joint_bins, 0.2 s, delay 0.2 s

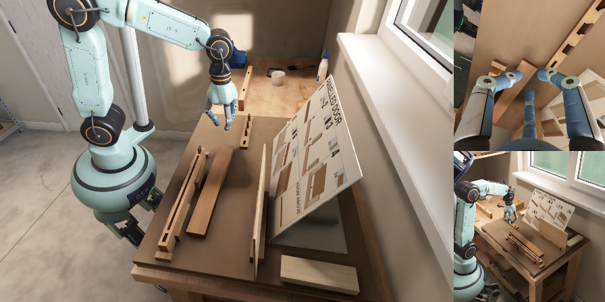R joints -33 -1 109 -7 64 16, 325 198 155, 0 -1 -100, 94 33 0, 31, tips 0 -23 147, 21 12 147, -21 12 147. Torso joints 199. Base. Camera 705 -391 628, -41 64 -65, 86 50 -5

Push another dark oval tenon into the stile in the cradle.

121 146 113 127 125 136 54 128 128 128 128 128 128 128 128 128 128 128 128 128
